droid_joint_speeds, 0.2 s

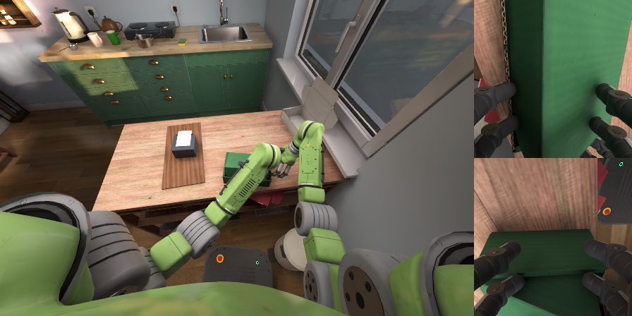R joints 4 -1 56 51 143 145 -57, 520 -142 869, -7 34 -94, -100 -4 6, 60, tips 19 -38 146, 18 38 147, -18 38 147, -18 -38 147. L joints -38 -12 61 64 126 119 -4, 493 -55 886, 36 1 -93, 93 2 36, 75, tips 19 48 147, 18 -43 146, -18 -42 146, -18 46 146. Torso joints 697. Base. Camera 102 5 1533, 57 5 -82, 9 -100 0

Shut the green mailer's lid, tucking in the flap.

[0.00, -0.01, 0.01, 0.01, 0.00, 0.00, 0.00, 0.53, 0.000, 0.000, 0.000, 0.000, 0.000, 0.000, 0.000, 0.000, 0.000, 0.000, 0.000, 0.000, 0.09, 0.08, 0.09, -0.18, 0.06, 0.31, -0.26, 0.39, -0.003, -0.018, 0.001, 0.000, 0.000, 0.000, 0.000, -0.005, 0.000, 0.000, 0.000, 0.000, 0.000, 0.000, 0.000, 0.00]
